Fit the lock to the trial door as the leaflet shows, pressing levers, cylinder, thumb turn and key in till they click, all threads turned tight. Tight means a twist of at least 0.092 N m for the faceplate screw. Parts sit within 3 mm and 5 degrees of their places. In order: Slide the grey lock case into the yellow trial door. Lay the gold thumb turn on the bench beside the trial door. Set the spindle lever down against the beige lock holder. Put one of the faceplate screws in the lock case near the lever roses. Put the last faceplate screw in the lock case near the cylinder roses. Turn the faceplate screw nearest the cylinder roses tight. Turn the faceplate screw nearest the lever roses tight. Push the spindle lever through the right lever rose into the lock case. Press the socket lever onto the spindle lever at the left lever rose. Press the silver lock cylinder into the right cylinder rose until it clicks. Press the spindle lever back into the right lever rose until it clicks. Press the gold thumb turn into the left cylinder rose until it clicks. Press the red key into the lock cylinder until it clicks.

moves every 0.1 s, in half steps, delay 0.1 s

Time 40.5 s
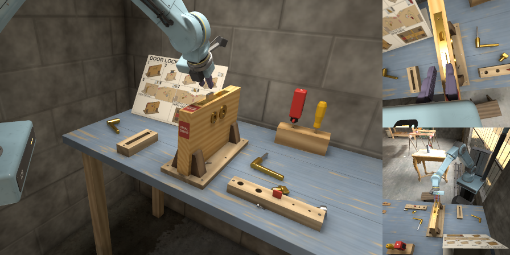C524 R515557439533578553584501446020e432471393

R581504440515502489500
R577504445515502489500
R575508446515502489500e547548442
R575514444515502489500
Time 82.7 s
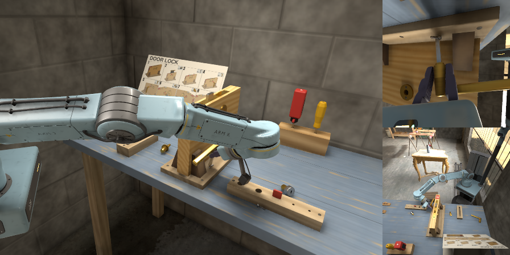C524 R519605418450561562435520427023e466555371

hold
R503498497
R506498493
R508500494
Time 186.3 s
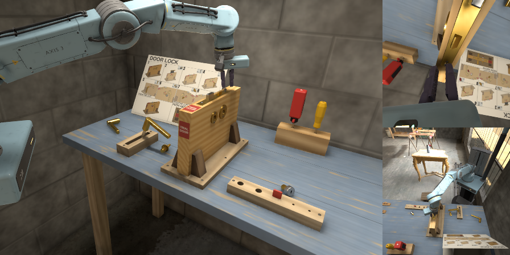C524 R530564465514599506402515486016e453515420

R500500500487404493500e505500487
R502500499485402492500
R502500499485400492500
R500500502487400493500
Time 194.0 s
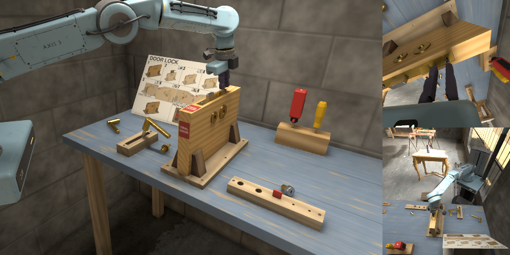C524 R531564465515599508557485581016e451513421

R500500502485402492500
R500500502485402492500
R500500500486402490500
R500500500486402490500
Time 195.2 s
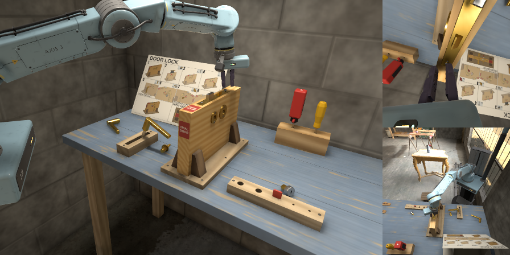C524 R531564465515599507401515496016e453514419

R500500500487402493500
R500500500485402492500
R500500500486404490500
R500498500486402490500
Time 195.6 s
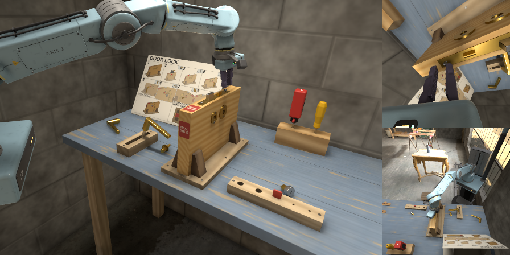C524 R531564465514599507438515423016e453514418

R500498500487404493500
R502504500491434496500
R502508499496474499500
R502514499
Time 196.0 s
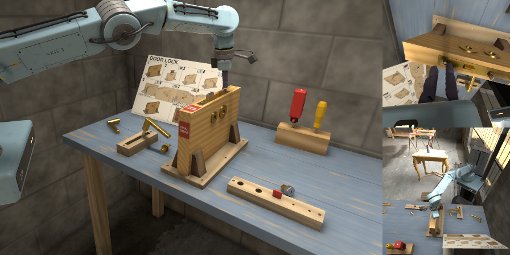C524 R531565465515599507490509401016e454515418

R500520500
R500516502
R501506506
hold
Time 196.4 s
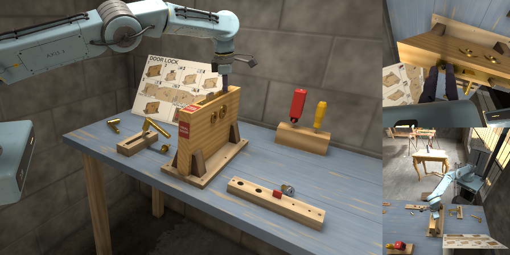C524 R531568465514599507491509401016e454516417

hold
hold
R501500504500500500484
hold
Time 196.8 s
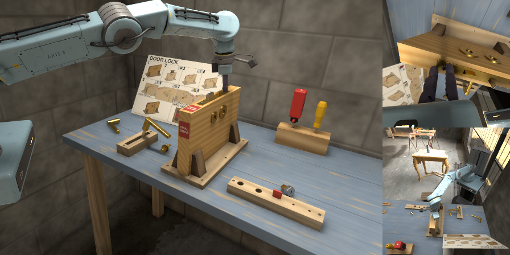C524 R531568465514599507490509401016e454517418

hold
hold
hold
R499500504
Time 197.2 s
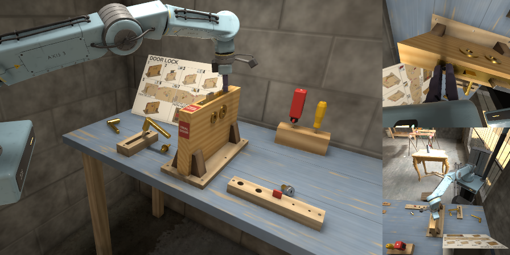C524 R531568465514599507490508401008e454518419

R499500504504514501500
R497500503509552504500
R497500505513584507500
R497500505515596508500
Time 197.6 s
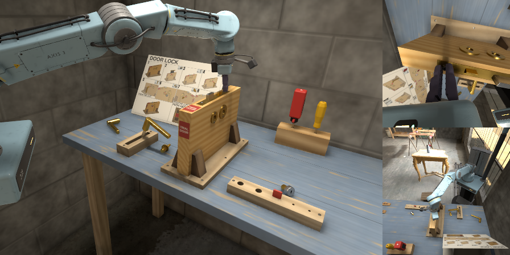C524 R531568465514599507473511404007e454517418

R499500506515600508500
R499500506515600506500
R501500506515598506500
R501500506517598506500
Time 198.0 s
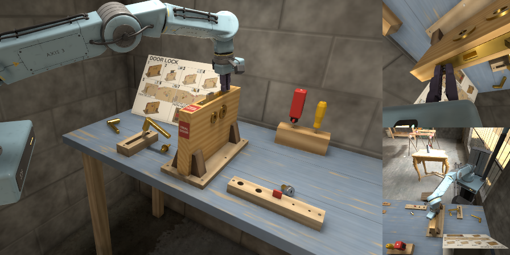C524 R530568465514599507416515448007e453516420

R502500507515598508500
R502500507515602508500
R504500507515604508500
R505500505517604506500
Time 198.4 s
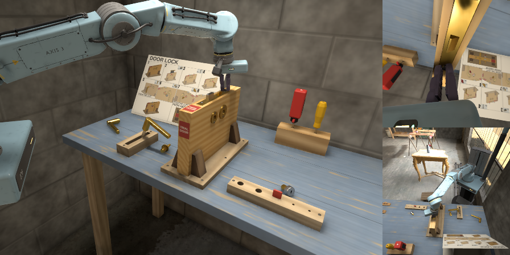C524 R530568466514599507405511530007e453517422

R505500505515604506500
R507502504515604508500
R507502504515604508500
R508502502517604508500
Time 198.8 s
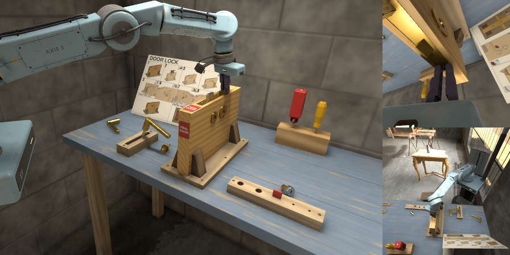C524 R530568467514599507445502584007e452518423

R506502499517604508500
R506502499515604508500
R506504499515602508500
R507504498517604508500
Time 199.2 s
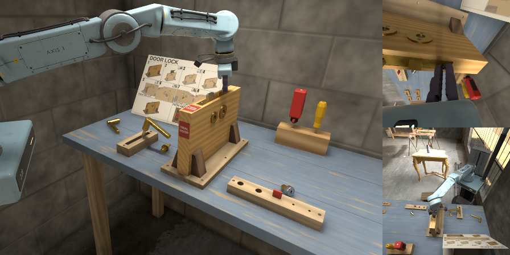C524 R531567467514599507520490598007e452520424

R505504497517604508500
R505504497515604508500
R505504497515602508500
R503504497515598508500
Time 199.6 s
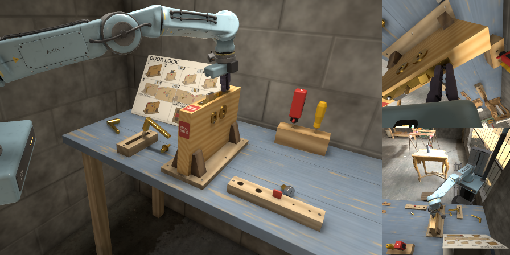C524 R532567467515599507582484555007e452521425

R503504497515598508500
R503504497515600508500
R501504496515600508500
R501504496515600508500
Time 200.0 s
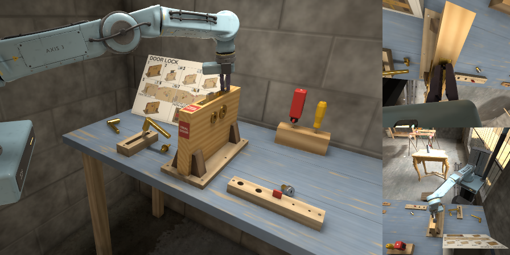C524 R532567466514599507596488474007e451520426

R500506498515598508500
R500504498515598508500e499490498
R500504498515598508500
R500504498513580507500
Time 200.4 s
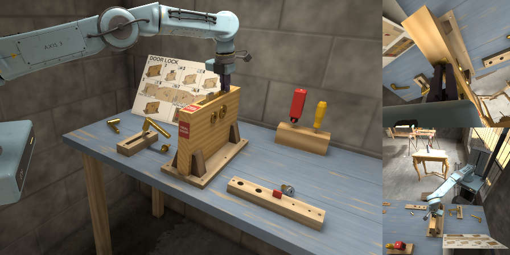C524 R531568466514599507561497421007e451518426

R502504499505540503500
R502504500502512500500
hold
hold
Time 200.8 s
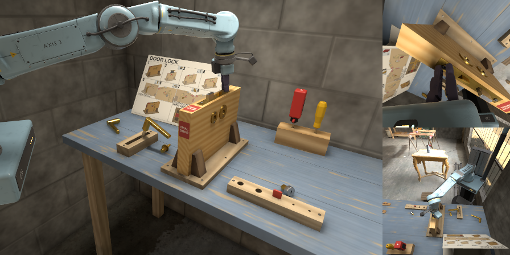C524 R531568465514599507528503404007e450517426

R502504499500498500510
R502504499500498500509
hold
hold
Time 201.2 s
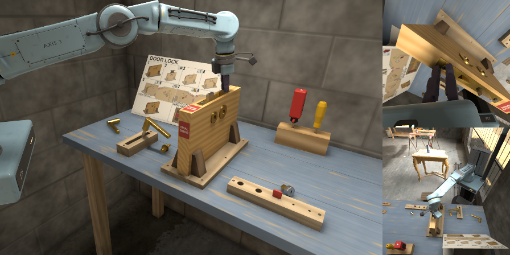C524 R531568465514599508528503404016e451517426

R500492500
R497480497
R495476497497482497500
R495486497491442494500
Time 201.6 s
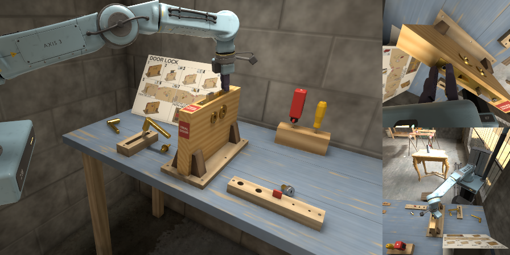C524 R531566465514599507530503405016e450515426

R498496500487410493500
R500500500485398492500
R500500500485396492500
R500500500485398492500
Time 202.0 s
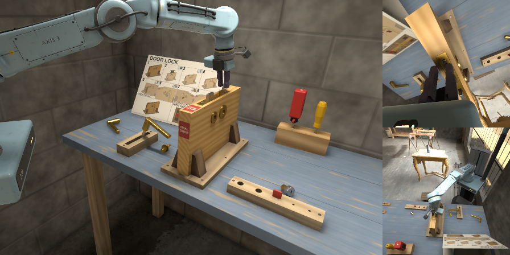C524 R531565465514599507576494436016e450513425

R500500500485396492500
R500502500485396492500
R500502500485398492500
R500500500485398492500
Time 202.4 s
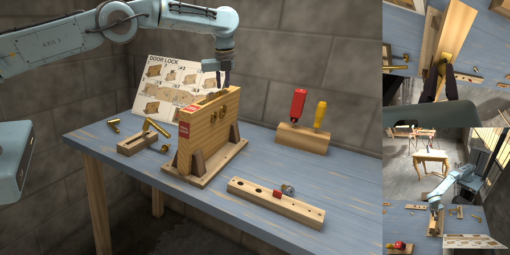C524 R531565465514599508597485518016e451514423

R500500502486398490500
R500500502486400490500
R498500500485400492500
R500500500485402492500
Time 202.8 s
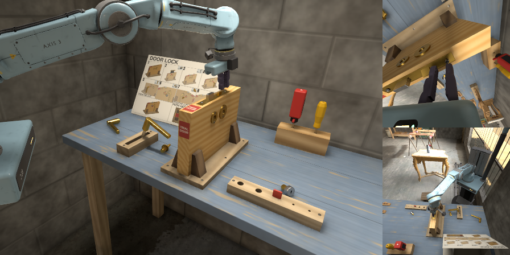C524 R531565465514599508564485575016e451514422

R500500500486404490500
R500500500486400490500
R500500500485402492500
R500500500485402492500
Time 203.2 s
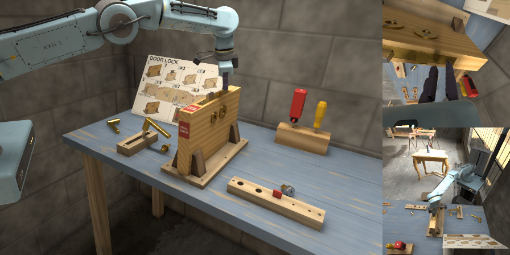C524 R531565465514599508486495599016e452514421

R500500502485402492500
R500498500486402490500
R500500500485402492500
R500498500487402493500
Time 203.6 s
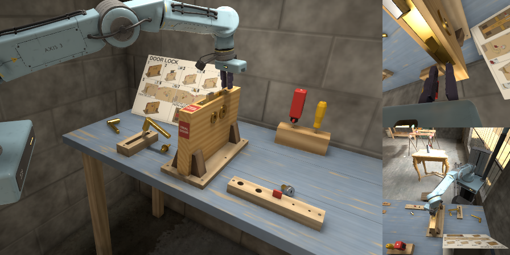C524 R531565465514599507429505570016e452514420

R502502500487400493500
R500500500486402490500
R500500502486404490500
R500498500487402493500
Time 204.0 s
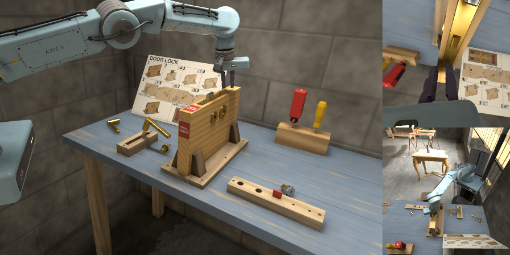C524 R531565465514599507401514503016e453514420

R500500498487402493500
R500500500485402492500
R500498502486402490500
R501502502487402493500
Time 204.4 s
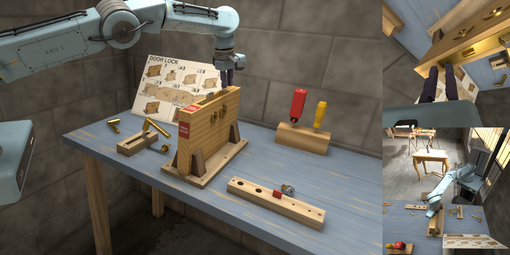C524 R530565465514599507432515428016e453515419

R500498498487402493500
R500502498489420493500
R502504499493456496500
R502512499498488500500
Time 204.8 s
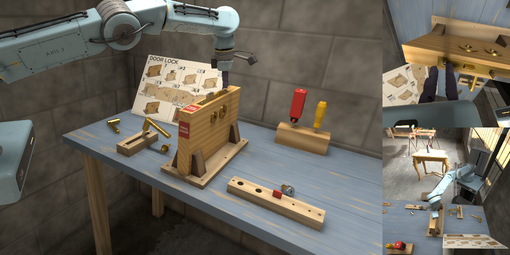C524 R531565465514599507489509401016e454515418

R501520502
R500518502
R501510504
R501502506
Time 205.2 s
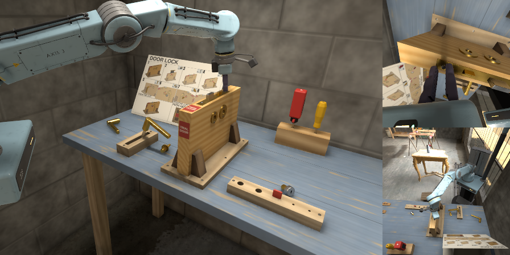C524 R531568465514599507491509401016e454516418

hold
hold
R499500504500500500484
hold
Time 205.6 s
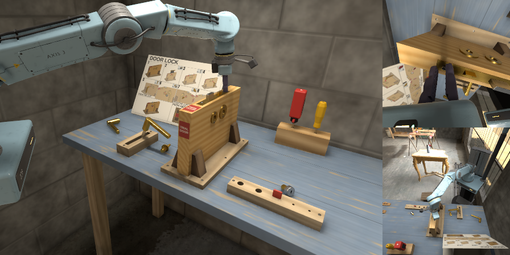C524 R531568465514599507491508401016e454517418

hold
hold
hold
hold
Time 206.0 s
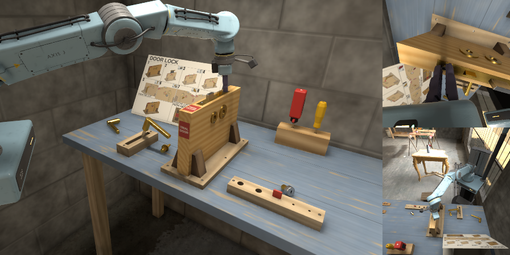C524 R531568465514599507491508401008e454517419

R499500504502504500500
R499500504508538502500
R497502505513576505500
R497502505515594508500
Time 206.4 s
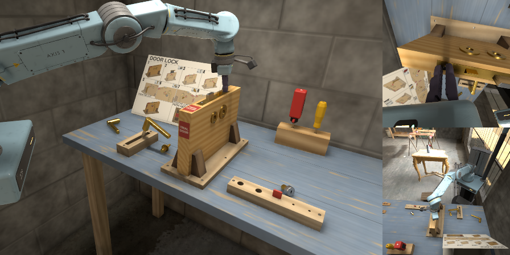C524 R531568465514599507472511405007e454517419

R499502506515598508500
R499500506515600508500
R501500506517600508500
R501500506517598508500
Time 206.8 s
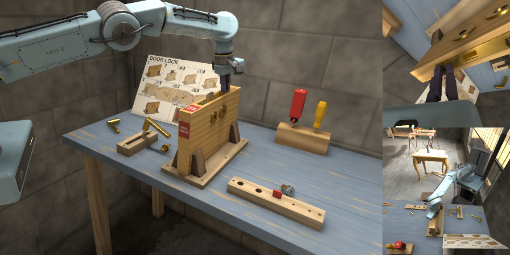C524 R530568465514599507411515458007e453516420

R502500507515600508500
R502500507515602508500
R503500505515602506500
R505500505515604506500
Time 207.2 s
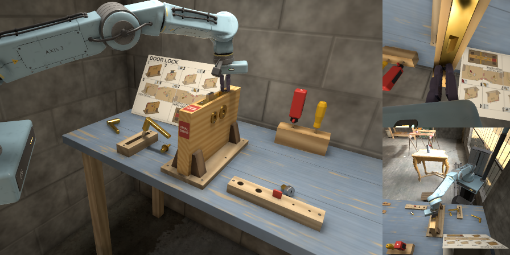C524 R530568466514599508406511532007e452515421

R505500505515604508500
R505500503515606508500
R507500504515604508500
R508500502517604508500
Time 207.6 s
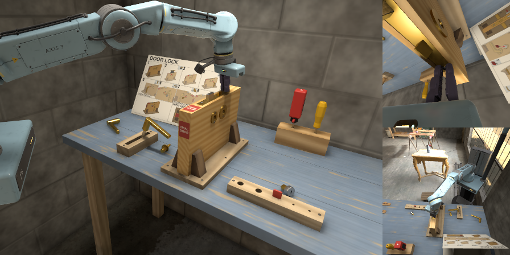C524 R530568467514599507446502584007e452517423

R508500500517604508500
R508502500515604508500
R506502499515604508500
R507502498515606508500
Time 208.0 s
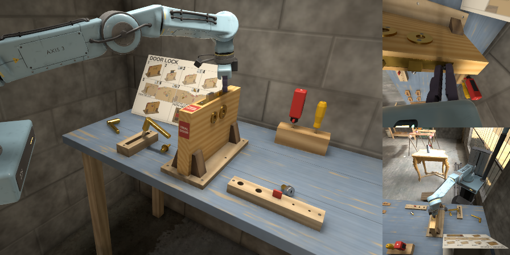C524 R531568467514599507530489595007e452520425

R507502498517604508500
R505502495515602508500
R505502495515602508500
R505502495515602508500
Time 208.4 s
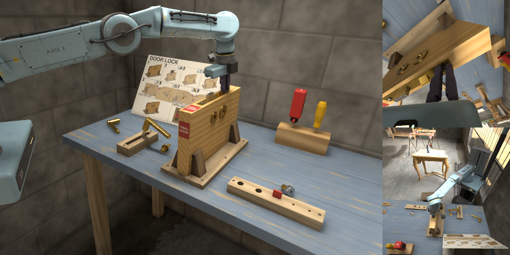C524 R531568467514599507583484554007e452521425

R503502495515600508500
R503502495515600508500
R501502494515600508500
R501502496515600508500
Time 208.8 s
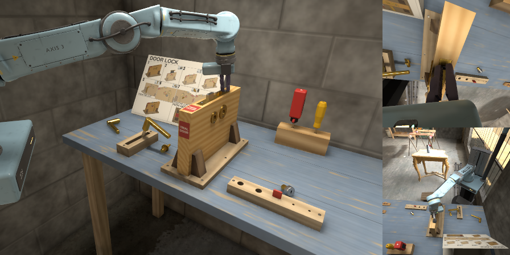C524 R532568466514599508598488482007e452521425

R501502496515600508500
R501502496513600507500e499494498
R501502496513600507500
R500502498515592508500
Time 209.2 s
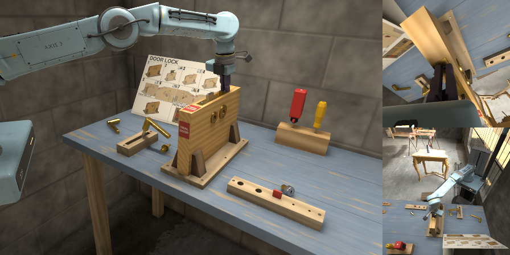C524 R531568466514599507552499414007e451518426

R500502498509558504500
hold
hold
hold
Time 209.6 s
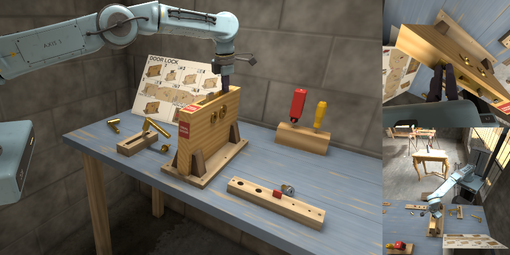C524 R531568466514599508528503404007e450517426

R502502499500500500510
R502502499500500500509
hold
R500500502
R498494500
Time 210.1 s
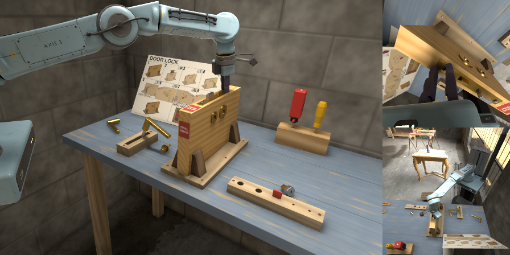C524 R531568465514599508528503404016e450518426

R497482497
R495480497497476497500
R496490499491436494500
R500498502485406492500
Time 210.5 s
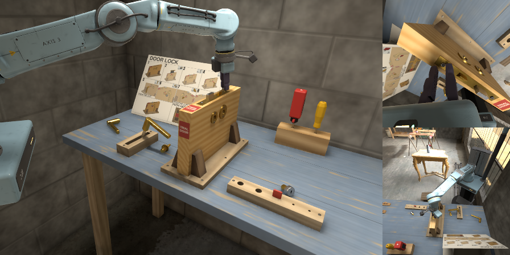C524 R531566465514599508534502406016e450515426

R502500500485398492500
R500500500485396492500
R500498498485396492500
R500500500485398492500
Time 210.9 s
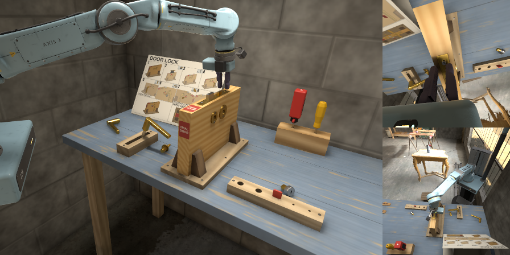C524 R531565465514599508592490463016e450515424

R500502500486398490500
R498500500486396490500
R498498500483396492500
R500502500483398492500
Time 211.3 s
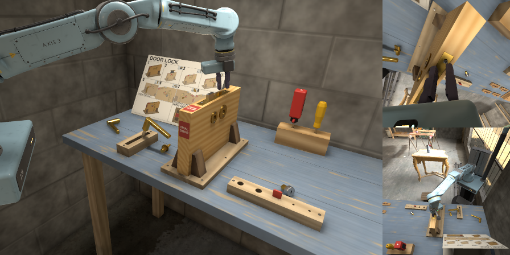C524 R531565465514599508591484539016e451514423

R500502502485396492500
R500500502485400492500
R500502500485402492500
R500500500486402490500
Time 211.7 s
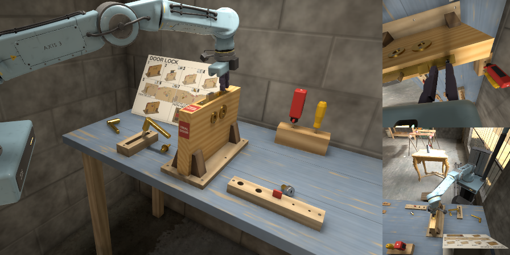C524 R531566465514599507537488592016e452515422

R500498500486400490500
R500498500485402492500
R500500500485404492500
R500500500485402492500
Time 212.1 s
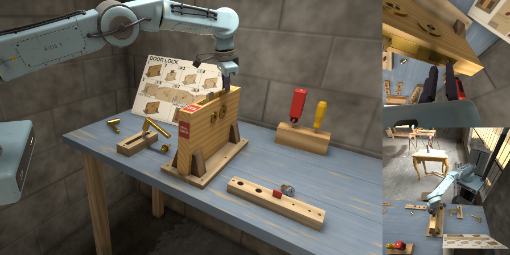C524 R531565465514599507464498593016e452515421

R500500502487402493500
R500502502487402493500
R500498500486402490500
R500498500486400490500
